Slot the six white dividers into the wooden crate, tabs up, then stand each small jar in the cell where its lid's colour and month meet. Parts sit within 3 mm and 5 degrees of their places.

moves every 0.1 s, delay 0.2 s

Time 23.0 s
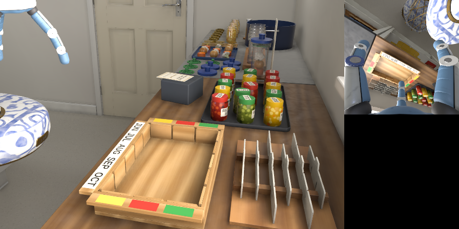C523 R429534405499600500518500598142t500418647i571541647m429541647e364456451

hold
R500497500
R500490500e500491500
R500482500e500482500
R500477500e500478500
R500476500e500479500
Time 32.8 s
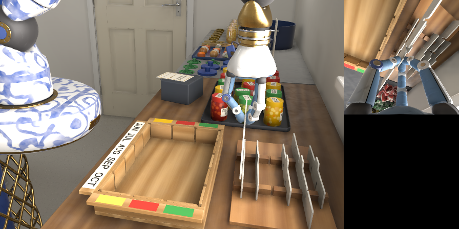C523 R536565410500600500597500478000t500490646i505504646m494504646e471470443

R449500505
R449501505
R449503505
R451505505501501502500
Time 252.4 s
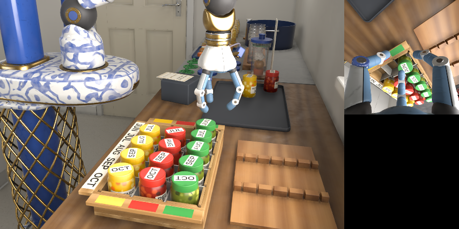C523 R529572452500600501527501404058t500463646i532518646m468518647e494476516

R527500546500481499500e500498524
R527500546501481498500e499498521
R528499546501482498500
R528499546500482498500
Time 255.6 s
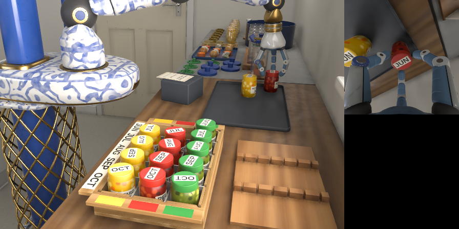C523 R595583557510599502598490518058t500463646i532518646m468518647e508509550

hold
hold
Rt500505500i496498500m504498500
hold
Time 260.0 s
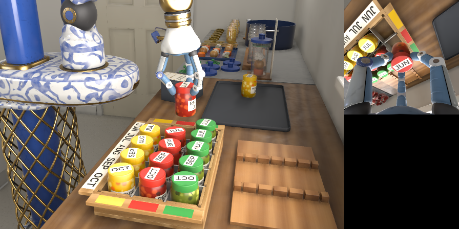C523 R507561445510599503598489518042t500471646i526515646m475514646e471457508

hold
R500499500499500500500
hold
hold
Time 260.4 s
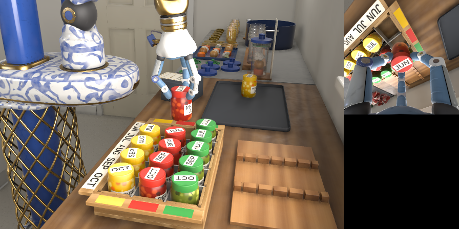C523 R506562443510599502598489518042t500471646i526515646m475514646e471458506

R501508500500500501500
R501516500
R501521500500501501500
R500522500
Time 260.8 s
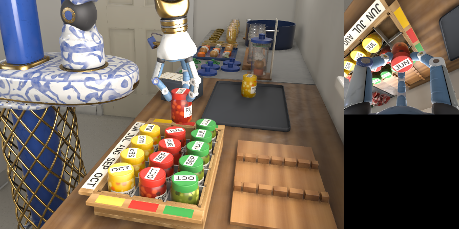C523 R506565443509600502598490518042t500471646i526515646m475514646e472459505

R500522500
R500522500
R499521500
R500519500
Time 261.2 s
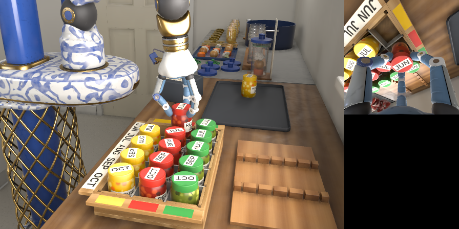C523 R506575443509600502598491517042t500471646i526515646m475514646e476462502

R500513500
R500507500
hold
hold
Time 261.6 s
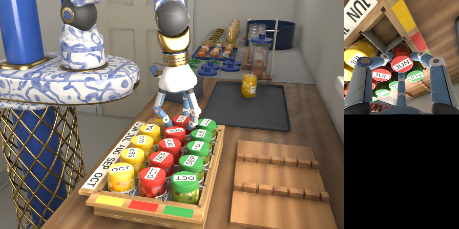C523 R506583443509600502598491517042t500471646i526515646m475514646e478466499

hold
Rt500508497i490493496m510494496
R500500500t500499500i499500500m501500500
Ri501500500m499500500e503501503
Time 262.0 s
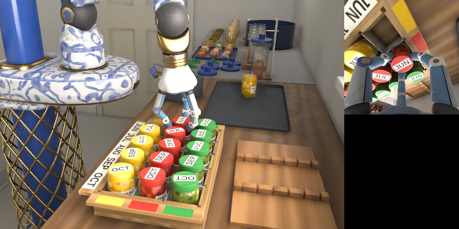C523 R506583443509600502598491517042t500471646i526515646m475514646e478466499

Rt500499500i501501500m499501500
Rt500499500i501501500m499501500
Rt500498500i502501500m498501500
Rt500495500i504502500m495503500
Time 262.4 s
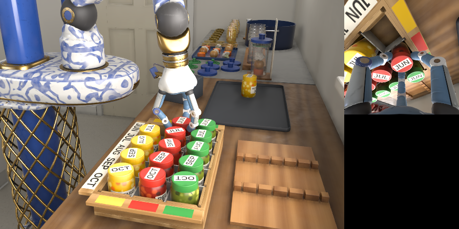C523 R506583443509600502598491517047t500468646i528516646m473516647e479467499

hold
hold
hold
R500494500
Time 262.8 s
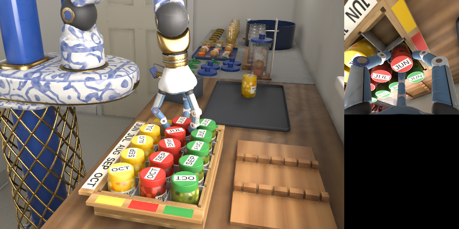C523 R506583443509600502598491517056t500464647i531518646m469518647e479467499

R500483501
R503478506
R508479514
R516485526500500501500
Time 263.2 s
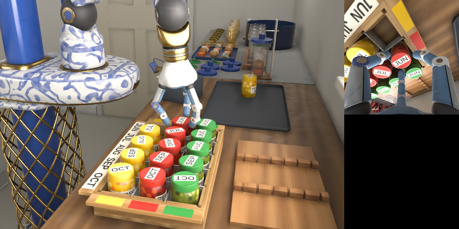C523 R507578443509600502598491517057t500463646i531518646m468519647e478465501

R524491538500500502500
R529496545
R530499548500500501500e507498530
R530499548500499501500
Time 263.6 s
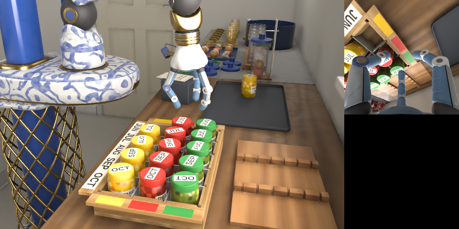C523 R515573456507600501598492517057t500463646i531518646m468519647e477461510

R530500548500499501500
R530500547500500501500
R530500547500500501500
R529500547500500502500
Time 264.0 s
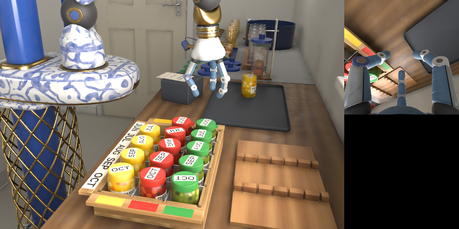C523 R528573477506600501598494518057t500463646i531518646m468519647e479460522

R529500547e509509526
R530500547501500501500e509510526
R530500547
R530500547500500501500
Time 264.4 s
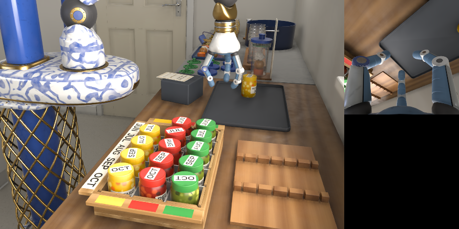C523 R541573498503600500598497518057t500463646i531518646m468519647e483463534

R530499548
R530500547500500501500
R529500546
R529500546e512521519
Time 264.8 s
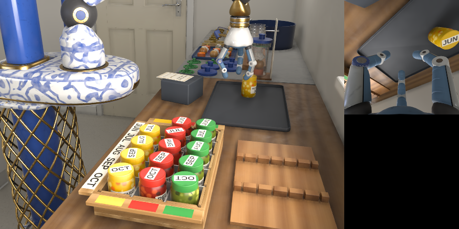C523 R555572519501600500598499518057t500463646i531518646m468519647e487469544

R528500545501500500500e513524518
R523503536501500501500
R515505523
R508504512
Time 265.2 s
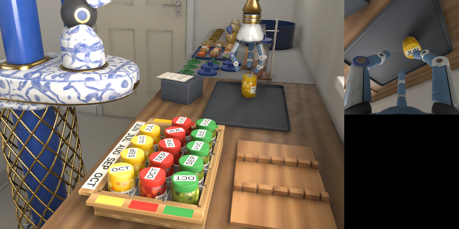C523 R567573539499600500598501517057t500463646i532518646m468519647e493478552

hold
hold
R500500499
hold
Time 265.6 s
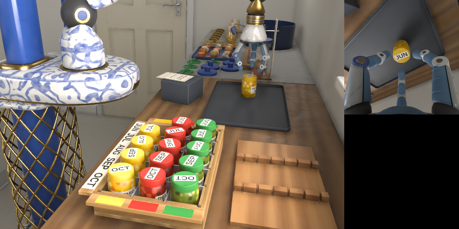C523 R571574543499600500598501517057t500463646i532518646m468519647e495483554

R500503500
R500509500
R500514499
R500517499
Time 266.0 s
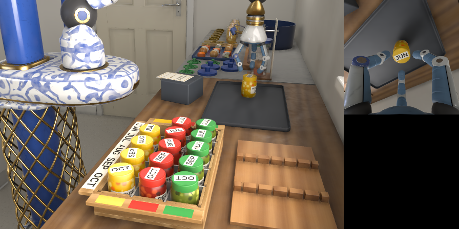C523 R571575543499600500598501518057t500463646i532518646m468519647e495483554

R500517500
R500515500
R500510500
hold
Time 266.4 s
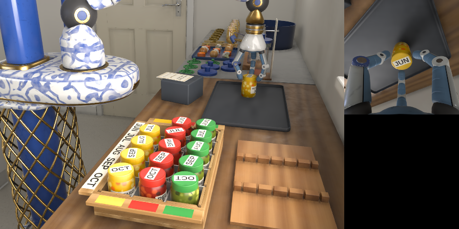C523 R571583543499600500598501518057t500463646i532518646m468519647e497486554

hold
hold
Rt500505500i496498500m504497500
hold
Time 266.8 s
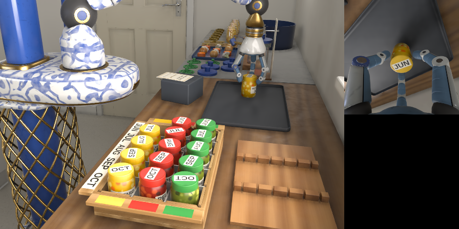C523 R571585543499600500598501518057t500463646i532518646m468519647e498487554

Rt500505500i496498500m504497500
Rt500505500i496498500m505498500
Rt500500501i496498500m505498500
Rt500499500i500499500m505498500
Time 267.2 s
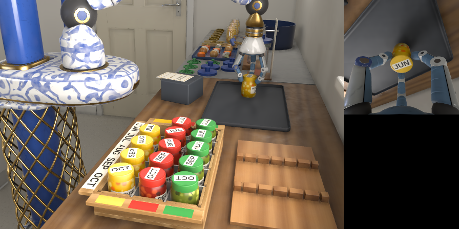C523 R571584543499600500598501518048t500468647i528516646m472516647e498487554

Rt500505498i496497498m504497498
Rt500512496i487493495m512493495
Rt500517494i480489491m519489491
Rt500517494i479488491m520489491
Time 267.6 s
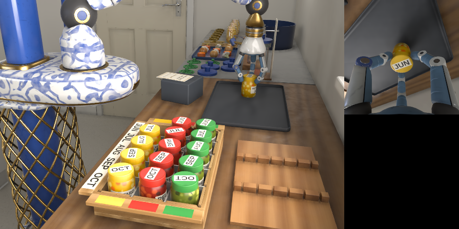C523 R571584543499600500598501518045t500469646i527515646m475514647e498487554

R500494500m520489490
R500484500
R499471500
R499459499
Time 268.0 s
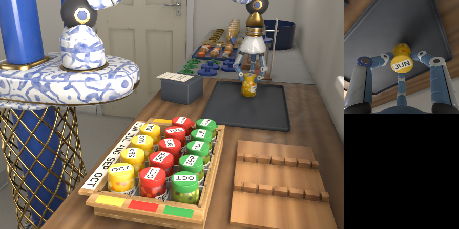C523 R571583543499600500598501518042t500471646i526515646m476514646e498487554

R495456494
R489463486e486479497
R481473476
R473484466
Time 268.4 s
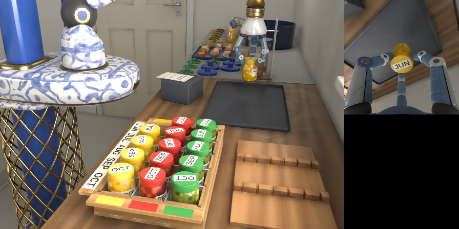C523 R569566541500600500598500518042t500471646i526515646m476514646e493479553

R467492459
R465496456499501501500
R465498457
R465499457
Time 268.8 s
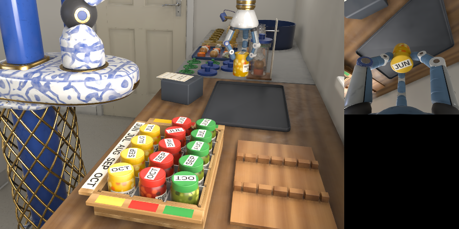C523 R557560526500600500598500517042t500471646i526515646m476514646e485468548

R464500456500501500500m520490491
R464500456e486487485
R465499456499501501500
R465499457499501501500
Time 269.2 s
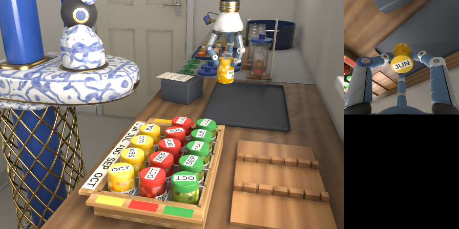C523 R541560507500600500599500516042t500471646i526515646m476514646e478460540

R465499456
R465499457
R465499457
R465499457499501501500
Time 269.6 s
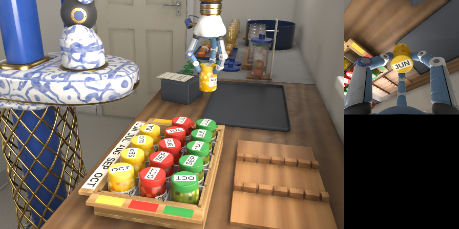C523 R525560488500600500599500515042t500471646i526515646m476514646e472455533

R466499457e496498484
R465499456500501500500e498499483
R465500457500501500500
R465500457
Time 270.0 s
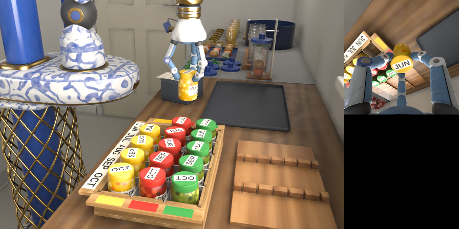C523 R510560469500600500599500514042t500471646i526515646m476514646e468453524

R468502460
R473506466499501500500
R482511477
R492516490
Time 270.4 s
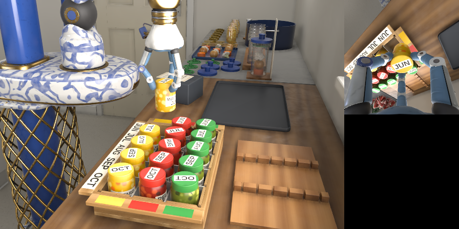C523 R495561451500600500599500513042t500471646i526515646m476514646e468453515

R498514498
Ri479488491m520491491
hold
R500499500
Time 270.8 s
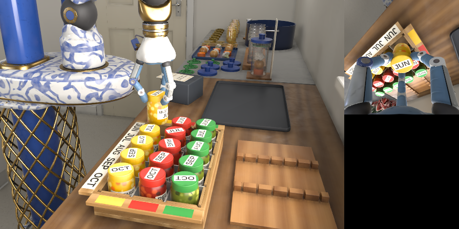C523 R491567447500600500599500513042t500471646i526515646m476514646e470456509

hold
hold
R500508500501500501500
R500517499
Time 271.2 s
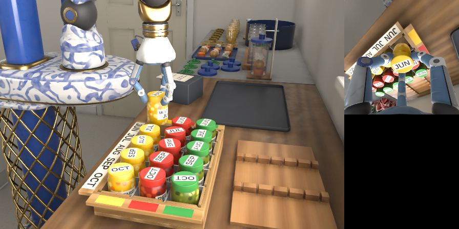C523 R491567447500600500599500513042t500471646i526515646m476515646e470456509

R500522498501500500500
R499522500
R500522501
R500520500i478489490e511511494
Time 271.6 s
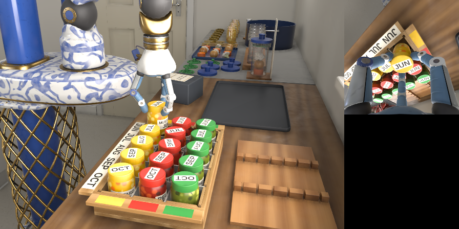C523 R491575446499600501599501513042t500471646i526515646m476515646e473459506

R500514500e508508496
R500507500
R500502500
hold
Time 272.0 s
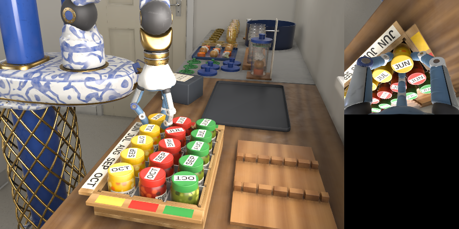C523 R491583447499600501599501513042t500471646i526516646m476515646e477463503

hold
Rt500512496i483491493m516493494
Rt500504499i494497499m505497499
Rt500499500i501500500m499500500
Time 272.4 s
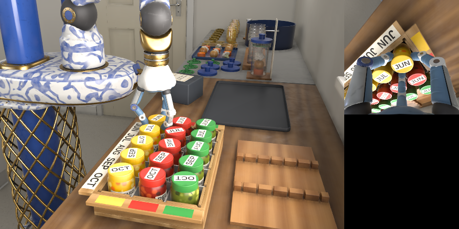C523 R491583447499600501599501513042t500471646i526516646m476515646e478464503

R500500500t500499500i501501500m499501500
Rt500499500i501501500m499501500
Rt500498500i502501500m499501500
Rt500495500i504502500m495503500
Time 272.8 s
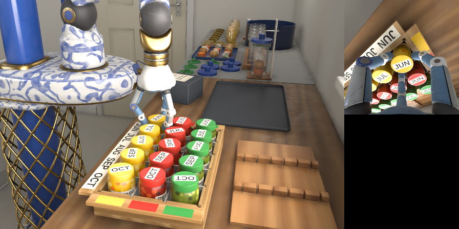C523 R491583447499600501599501513047t500469647i528517647m474516647e478464503

Rt500494500i504502500
Rt500496500i502501500m496502500
Ri501500500
R499498500
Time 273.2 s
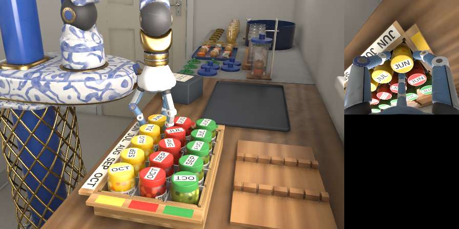C523 R491584447499600501599501513056t500464647i531519647m470518647e478464503

R499488500m499500500
R500477501
R499468502
R497465504
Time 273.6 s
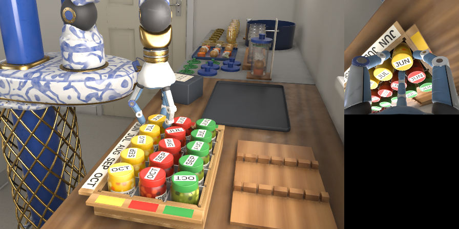C523 R491580447499600501599500513058t500463647i532519647m468519647e477463504

R493465509
R488466515
R483468521
R481471525
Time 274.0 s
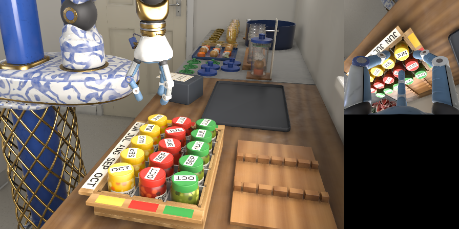C523 R489565450500600501599500513058t500463647i532518647m468519647e469455510

R483478523
R487485517
R493492509
hold
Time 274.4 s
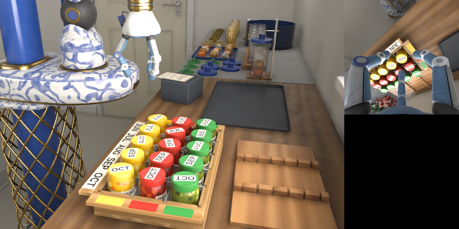C523 R482553459500600500599500513058t500463647i532518647m468519647e452446519

hold
hold
hold
hold
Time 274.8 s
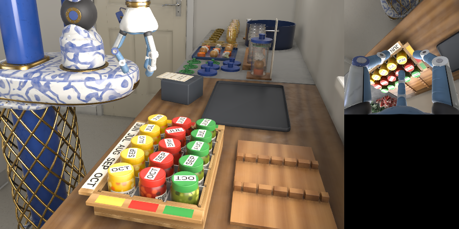C523 R480552461499600501599501513058t500463647i532518647m468519647e448445520

hold
hold
hold
hold
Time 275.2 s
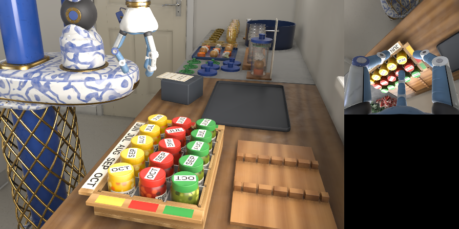C523 R480552461499600501599501513058t500463647i532518647m468519647e448445520

hold
hold
hold
hold
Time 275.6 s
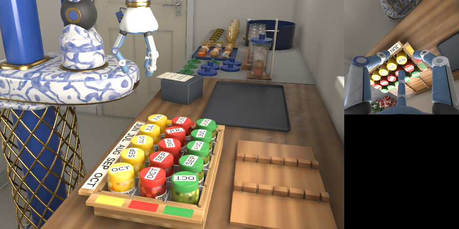C523 R480552461499600501599501513058t500463647i532518647m468519647e448445520

hold
hold
hold
hold
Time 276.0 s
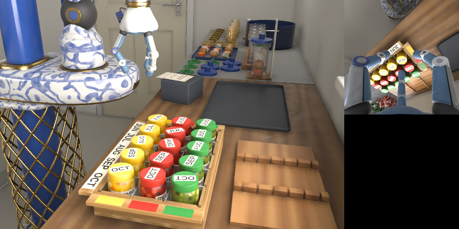C523 R480552461499600501599501513058t500463647i532518647m468519647e448445520

done
